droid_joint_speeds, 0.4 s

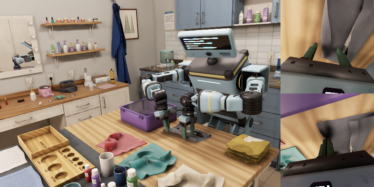R joints 117 28 -93 97 -87 70 -21, 516 -48 38, 0 29 -96, -100 2 1, 2. L joints 116 26 -92 103 85 -87 -10, 483 82 33, 1 0 -100, -100 -6 -1, 63. Torso joints 368. Base. Camera 1397 817 619, -60 -75 -27, -77 64 -7

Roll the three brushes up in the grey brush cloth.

[0.00, 0.00, 0.00, 0.00, 0.00, 0.00, 0.00, 0.99, -0.05, -0.12, -0.01, -0.19, -0.04, 0.03, 0.02, 0.43, 0.000, 0.000, 0.000, 0.000]
